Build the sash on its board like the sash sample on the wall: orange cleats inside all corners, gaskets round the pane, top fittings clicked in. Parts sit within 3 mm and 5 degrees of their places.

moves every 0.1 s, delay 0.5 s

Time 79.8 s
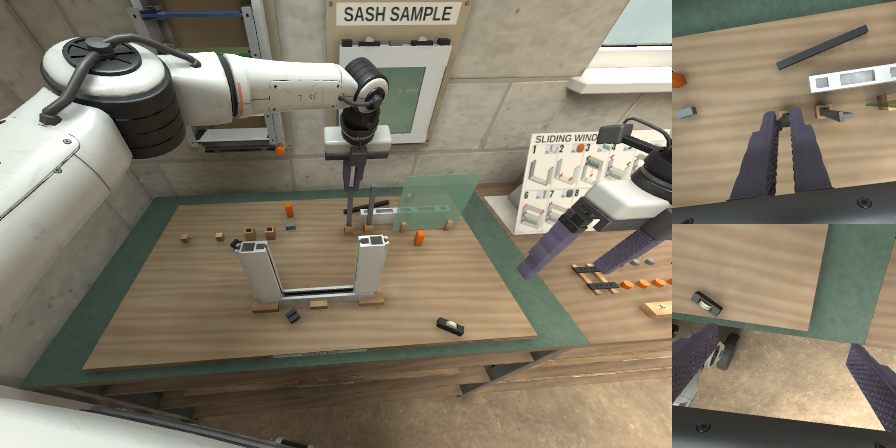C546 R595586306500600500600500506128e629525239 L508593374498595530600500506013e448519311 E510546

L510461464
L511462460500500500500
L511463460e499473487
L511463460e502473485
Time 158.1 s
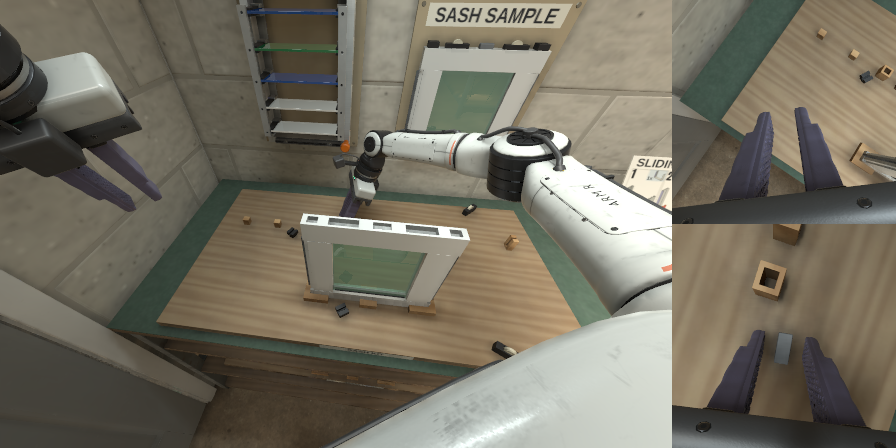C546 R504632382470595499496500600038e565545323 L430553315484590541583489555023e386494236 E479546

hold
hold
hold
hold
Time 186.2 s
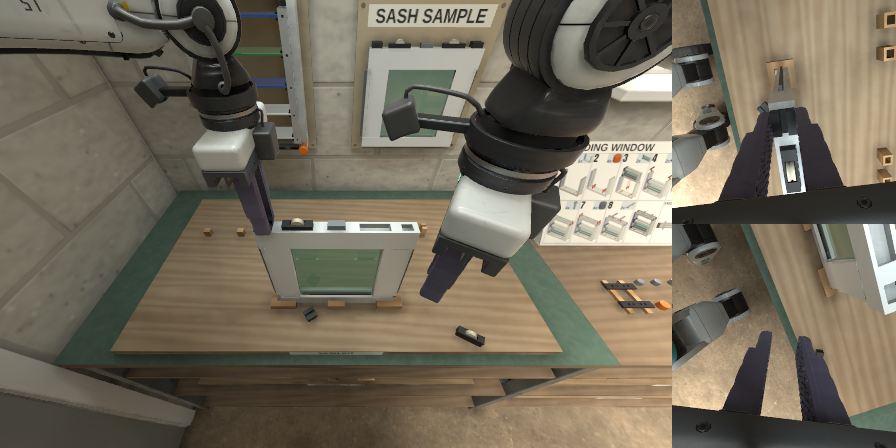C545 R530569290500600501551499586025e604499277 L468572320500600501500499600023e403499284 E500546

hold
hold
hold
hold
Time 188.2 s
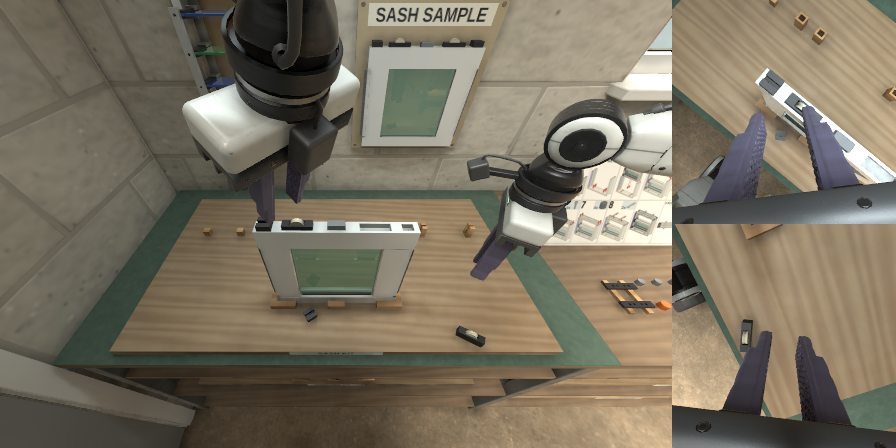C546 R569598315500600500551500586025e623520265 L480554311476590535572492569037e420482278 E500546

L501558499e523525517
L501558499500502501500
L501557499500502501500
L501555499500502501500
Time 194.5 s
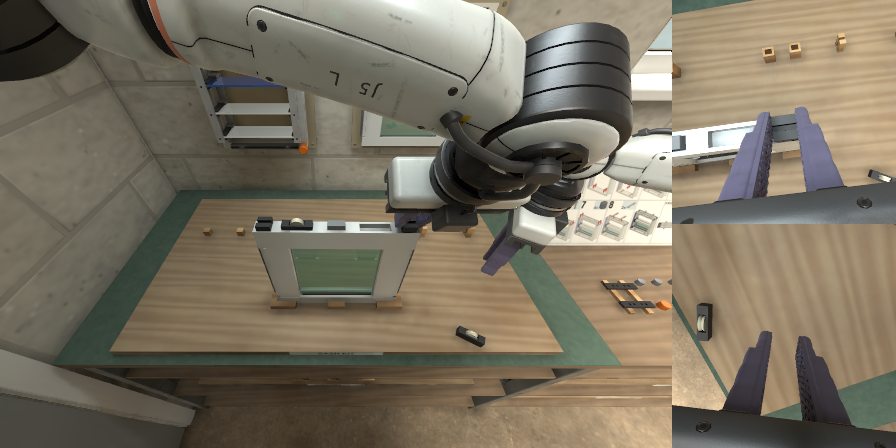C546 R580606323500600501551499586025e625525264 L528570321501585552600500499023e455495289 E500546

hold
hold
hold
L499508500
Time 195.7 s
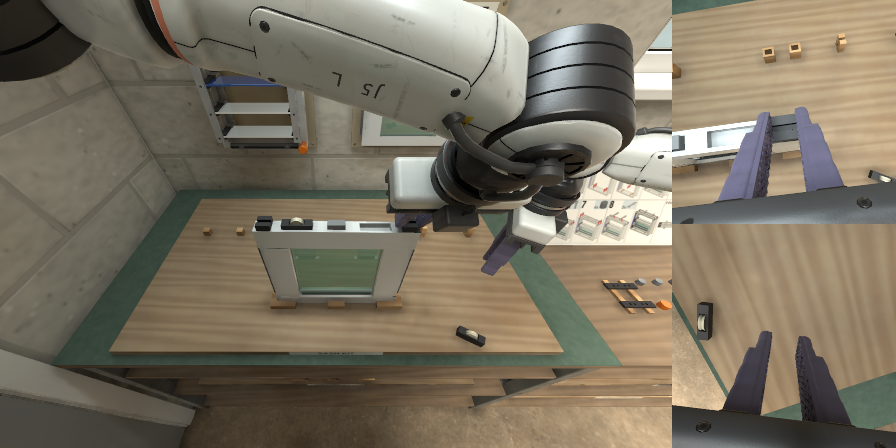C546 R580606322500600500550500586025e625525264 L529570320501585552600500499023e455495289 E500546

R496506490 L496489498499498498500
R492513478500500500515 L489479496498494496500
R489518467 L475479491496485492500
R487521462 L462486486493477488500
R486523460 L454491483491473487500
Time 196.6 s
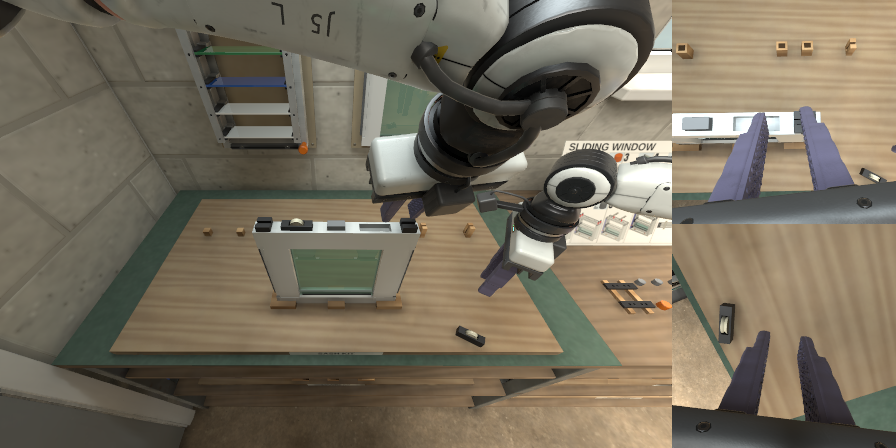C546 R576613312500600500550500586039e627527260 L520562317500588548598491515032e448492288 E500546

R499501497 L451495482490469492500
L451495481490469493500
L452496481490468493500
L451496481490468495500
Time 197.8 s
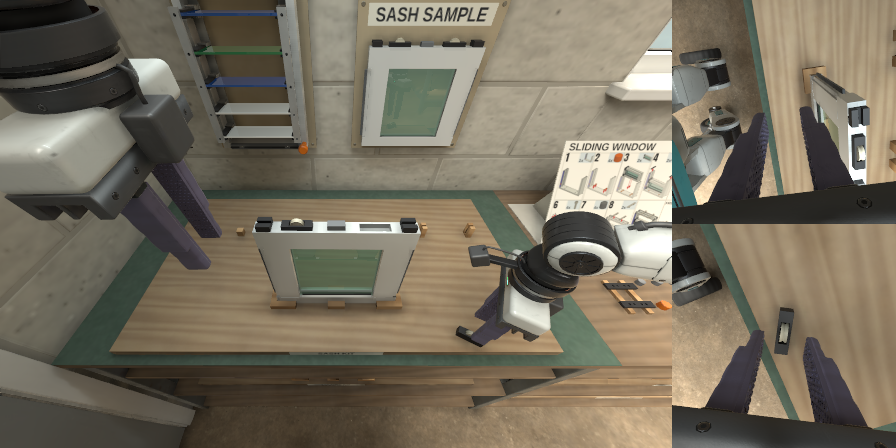C546 R571622295500600500550500587040e630531255 L457555293501600507494493600032e387496268 E500546

hold
R500502500
R500514500
R500525500
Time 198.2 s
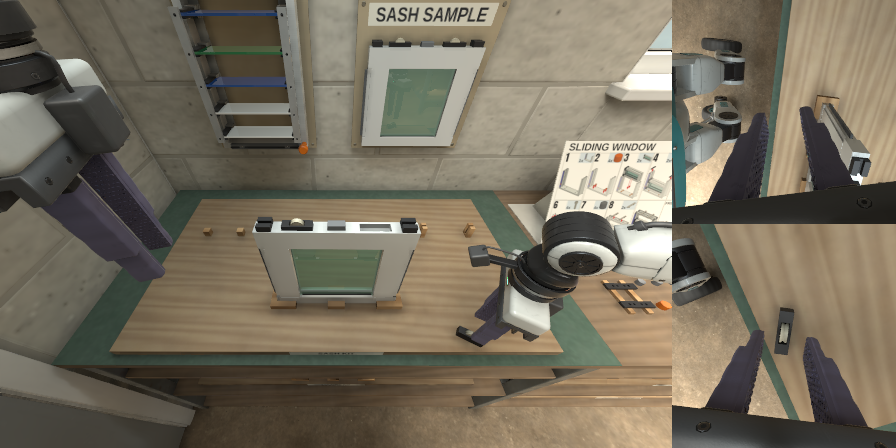C546 R571622295500600500550500587040e630531255 L447554290500600500473500596032e379500261 E500546

R500525500
R500518500500500501500
R500509500
hold
hold
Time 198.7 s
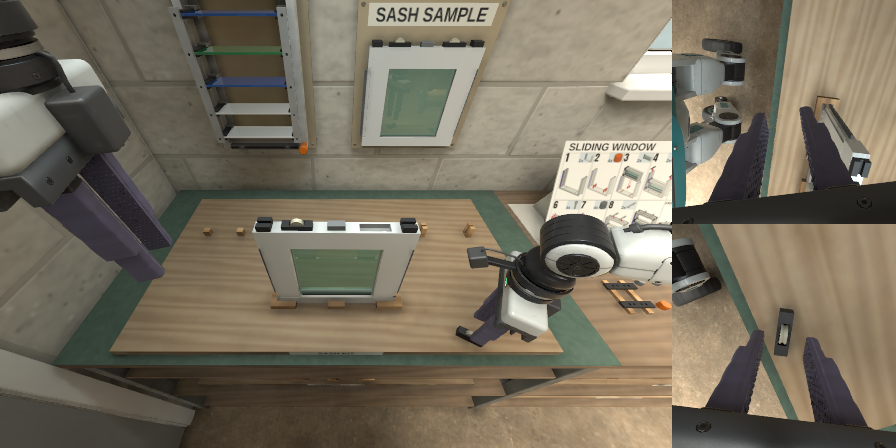C546 R570624296500600500550500587040e629532256 L447554290500600500473500596032e379500261 E500546

R500500500500499500460
hold
hold
hold
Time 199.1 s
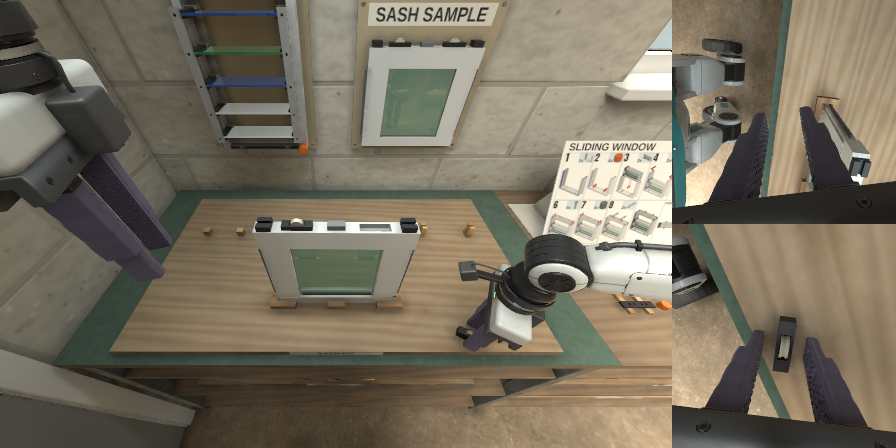C546 R570632295500600500550500587040e628534258 L447554290500600500473500596032e379500261 E500546

hold
hold
hold
hold
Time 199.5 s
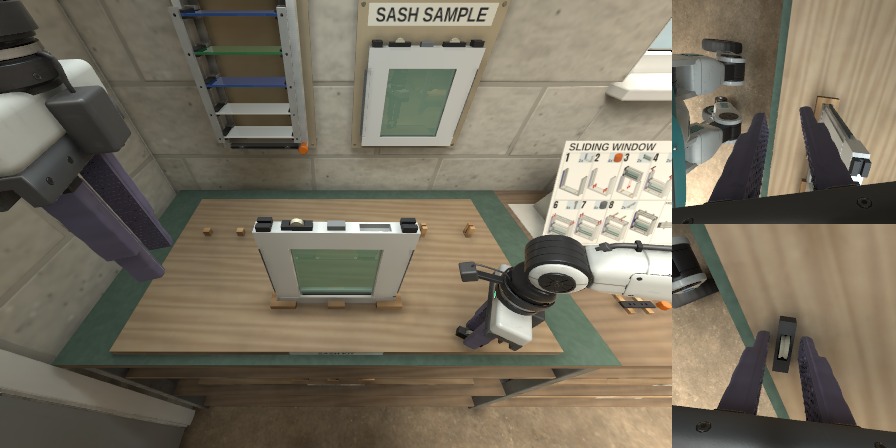C546 R571632295500600500549500587019e628534258 L447554290500600500473500596032e379500261 E500546

R498488501
R494474502500499500500
R486461506500496500500e495485507
R477452509500494500500e490479516
R473449511500493499500e486477521
R472449511499493500500e484476521 L500500500
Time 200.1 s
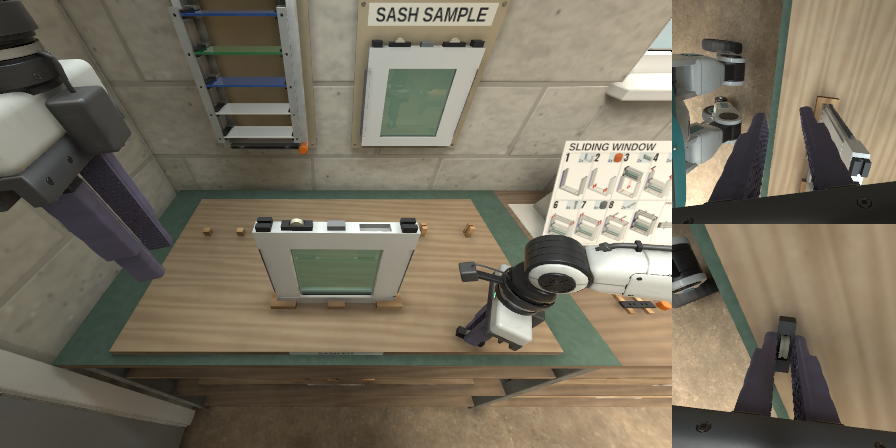C546 R570632295500600500549500587015e628534258 L447554290500600500473500596032e379500261 E500546

R472449512499493500500e483475520
R472448512500493500500e480474520
R471449511500493500500e479474518
R471449512500493501500e477474516
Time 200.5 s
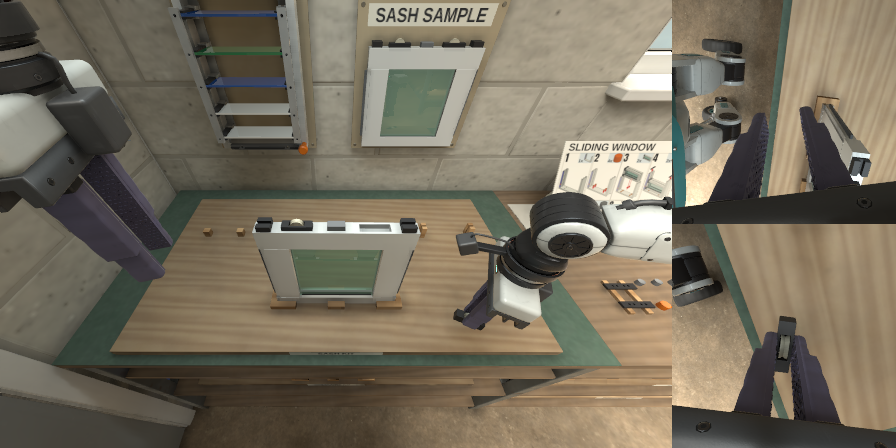C546 R563614299500600501543500590015e627528261 L448554290500600500473500596032e379500261 E500546

R472449512500493501500e475475515
R471451512500492500500e473476515
R467459514500491500500e467478518
R461469516500490500500e462482520
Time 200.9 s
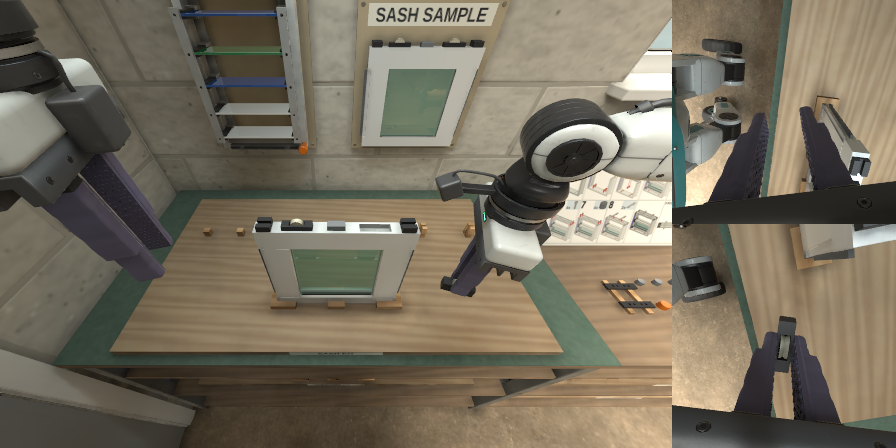C546 R550590304500600500533500594015e619517270 L448554290500600500473500596032e379500261 E500546

R455485519500489500500e457490524
R453501520500488501500e457497524
R465511515501491501500
R481515509501495501500
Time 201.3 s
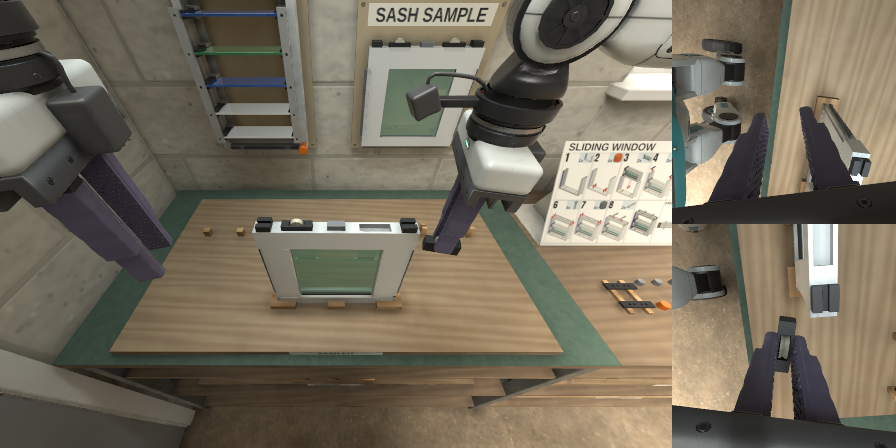C546 R537568309500600500521500598015e608506277 L448554290500600500473500596032e379500261 E500546

R492510504
hold
hold
hold
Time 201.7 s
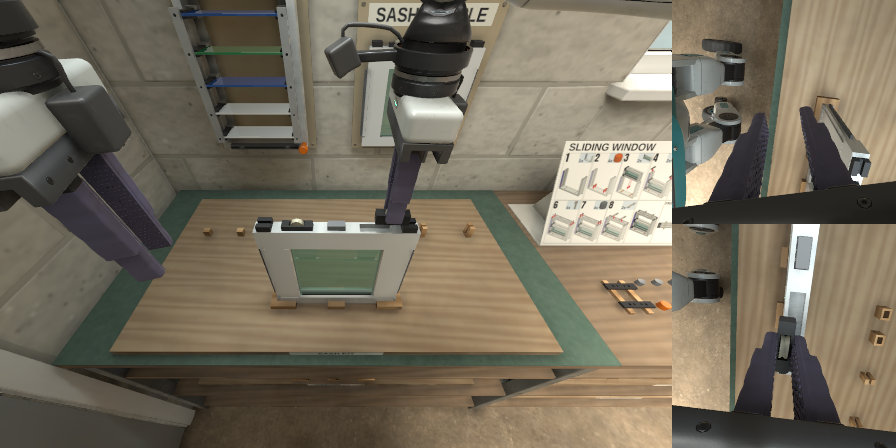C546 R518563317500600499504501600015e589500287 L448554290500600500473500596032e379500261 E500546

R501501501
R501503501501500500500
R501505501
R501506500
R501506500
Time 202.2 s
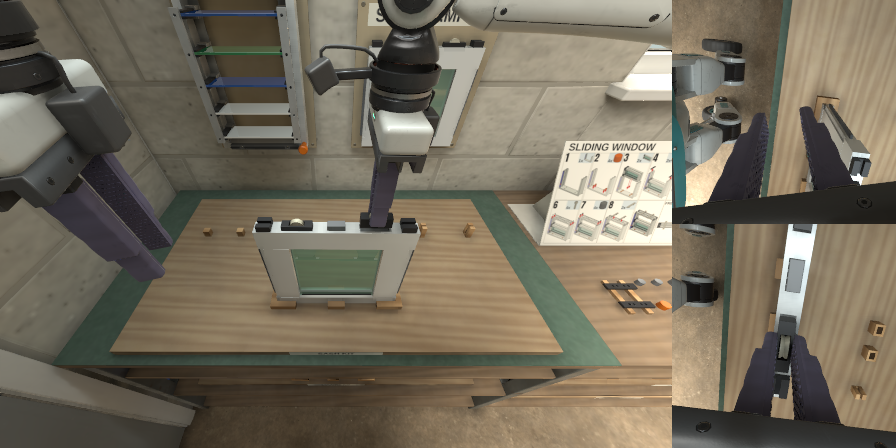C546 R515567319499600500502500600015e585502290 L448554290500600500473500596032e379500261 E500546

R500506500
R500506500
R500507500
R500505500
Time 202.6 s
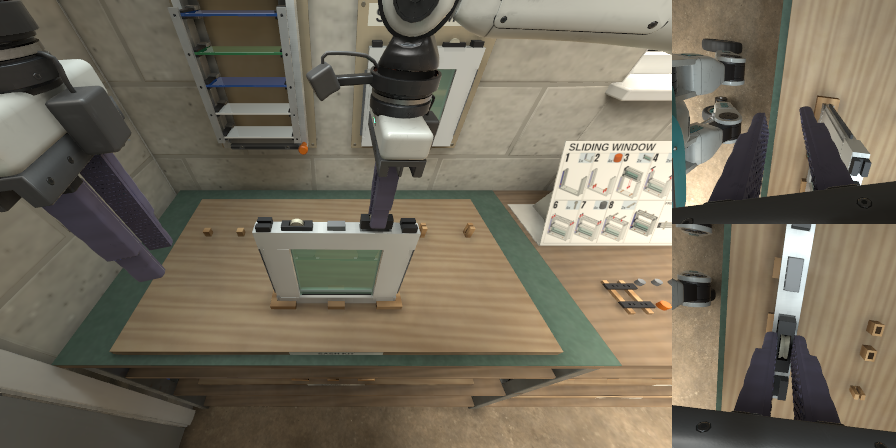C546 R515568319499600501502499600015e585503290 L448554290500600500473500596032e379500261 E500546

R500505500
R500506500
R500509500
R500511500
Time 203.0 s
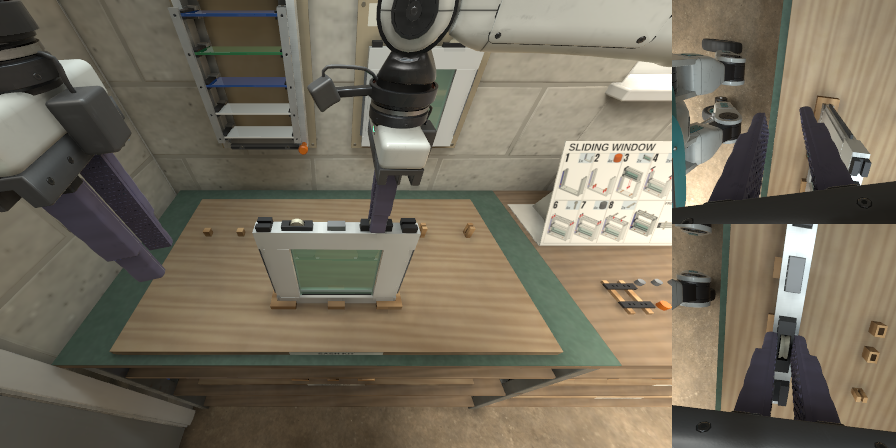C546 R515571319499600500502500600015e585504291 L448554290500600500473500596032e379500261 E500546

R501513500
R501514500
hold
hold
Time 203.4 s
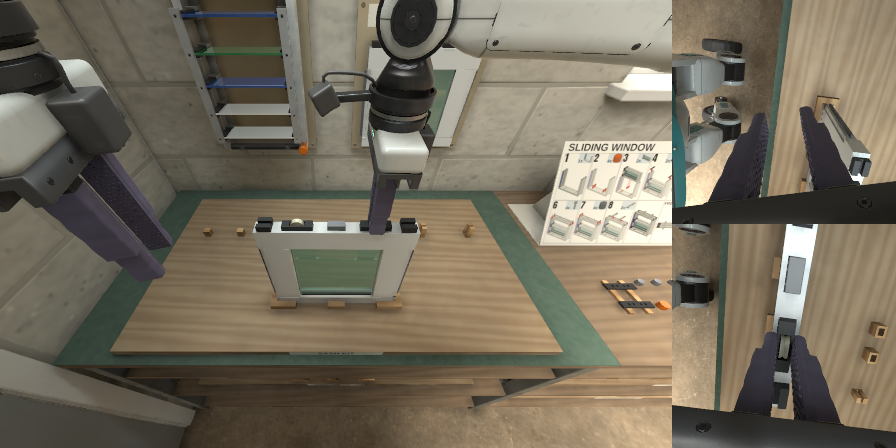C546 R515572319499600501502499600015e585505291 L448554290500600500473500596032e379500262 E500546

R501506500
R501500500499500500510
R501499500
hold
hold
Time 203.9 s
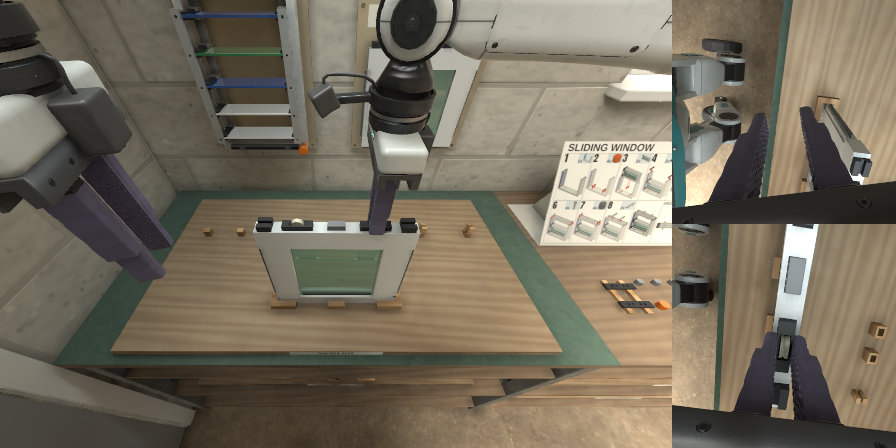C545 R515572319499600501501499600015e586505291 L448554290500600500473500596032e379500262 E500546

R499499500
hold
hold
hold
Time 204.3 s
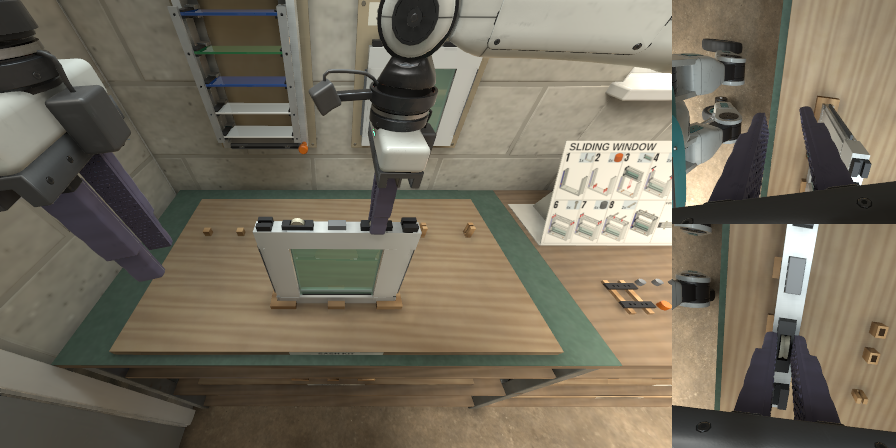C546 R515572319499600500501500600015e586505291 L448554290500600500473500596032e379500261 E500546

R504489498e503492495
R509478496500500500525
R521476490
R532479485
R540483482
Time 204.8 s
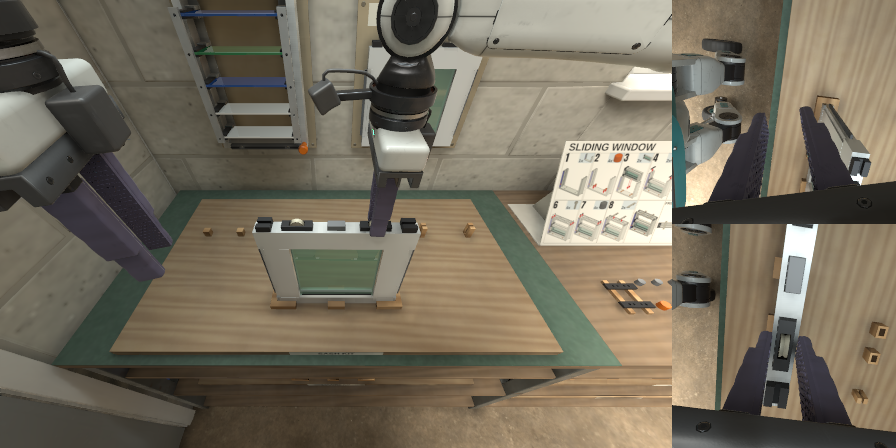C546 R515571319499600500501500600025e586505291 L448554290500600500473500596032e379500261 E500546

R542486480e537500474
R543487479e536502471
R543488479e534505471
R543488480e532508471
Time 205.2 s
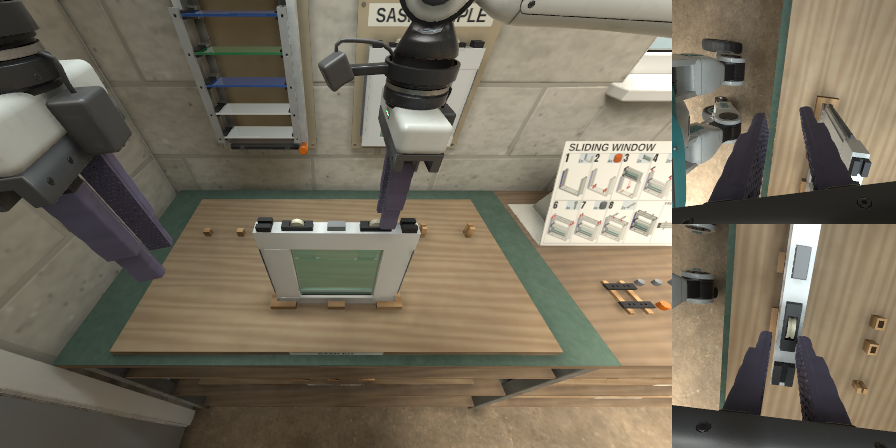C546 R520564317499600500501500600025e590502287 L448554290500600500473500596032e379500261 E500546

R541488481e528509471
R532491485
R521494491
R510497496
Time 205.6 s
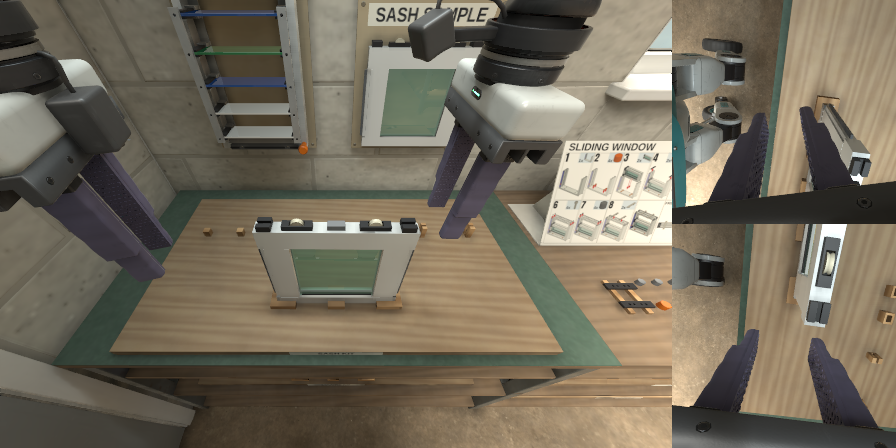C546 R538557308498600501502499600050e606502276 L448554290500600500473500596032e379500261 E500546

hold
hold
R500500500
hold
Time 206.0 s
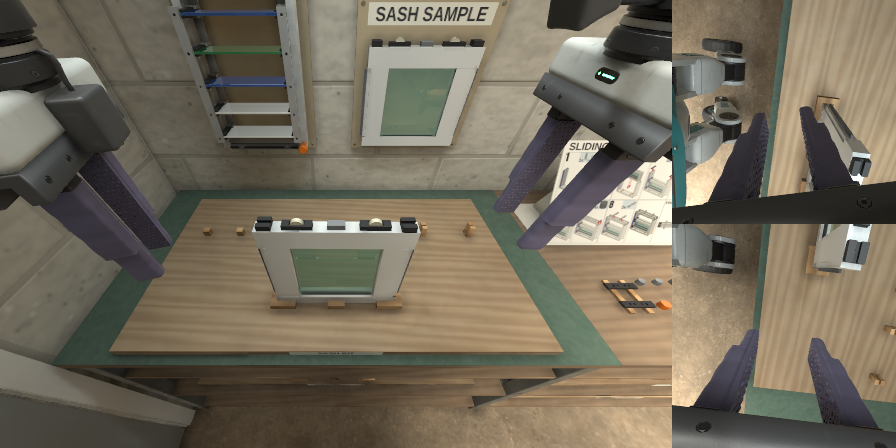C546 R555552300498600501501499600050e618505264 L447554290500600500473500596032e379500261 E500546

hold
hold
hold
hold
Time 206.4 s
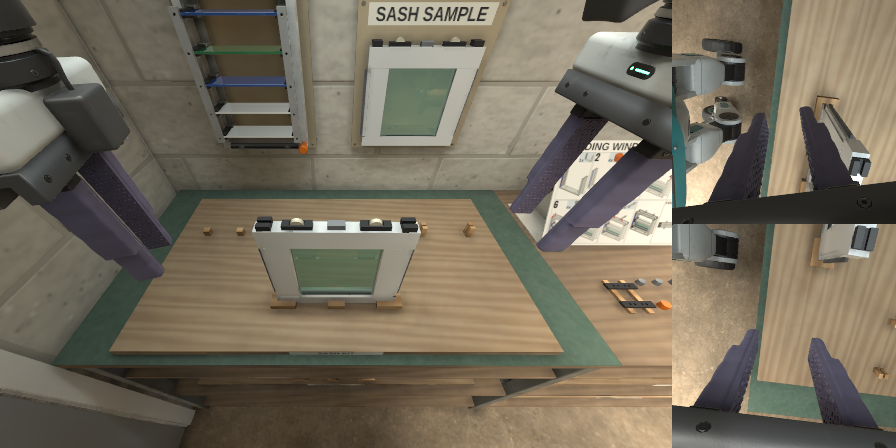C546 R558551299499600500501500600050e620506262 L448554290500600500473500596032e379500261 E500546

hold
hold
hold
hold
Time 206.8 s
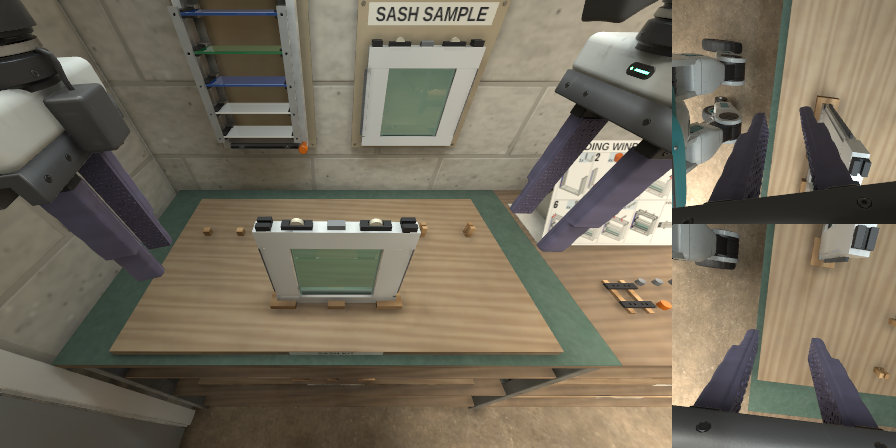C546 R558551299499600500501500600050e620506262 L448554290500600500473500596032e379500261 E500546

hold
hold
hold
hold
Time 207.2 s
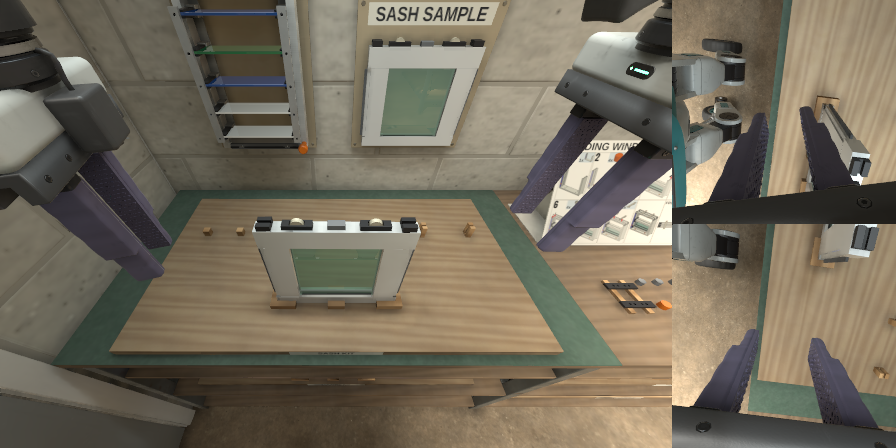C546 R558551299499600500501500600050e620506262 L448554290500600500473500596032e379500261 E500546

done
